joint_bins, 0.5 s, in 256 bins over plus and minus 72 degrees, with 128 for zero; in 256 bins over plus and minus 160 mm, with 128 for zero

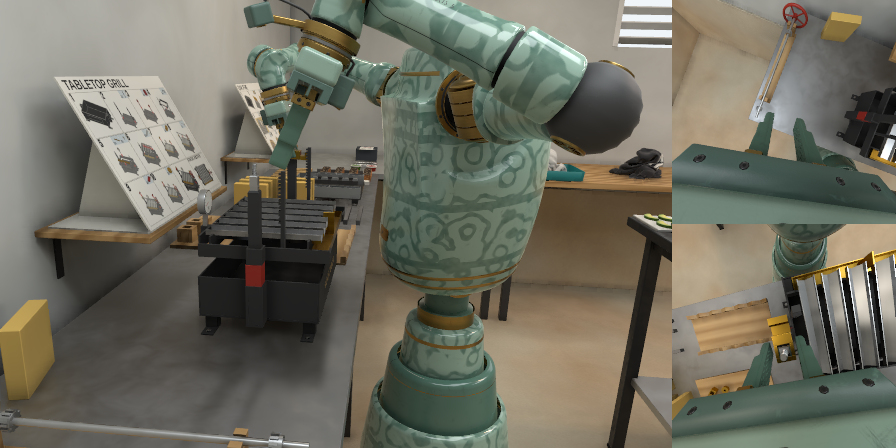R joints 125 58 -111 125 -94 106 -136, 327 -231 299, -28 8 -96, 26 96 0, 33. L joints 77 90 -42 122 132 -118 -115, 397 431 388, 39 2 -92, -10 -99 -7, 28. Torso joints 343. Base. Camera 440 1076 484, -16 -95 -27, -99 16 3

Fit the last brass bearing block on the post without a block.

134 127 131 126 131 135 125 76 128 128 128 128 128 128 128 66 128 128 128 128
